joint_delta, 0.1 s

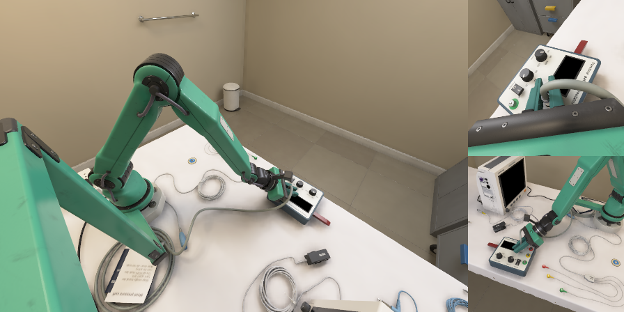R joints 43 37 116 -28 -173, 429 -403 62, 60 -56 -57, -73 -68 -10, 11. Camera 38 -464 588, 50 48 -72, 69 -72 0

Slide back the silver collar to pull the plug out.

R496486473640513489
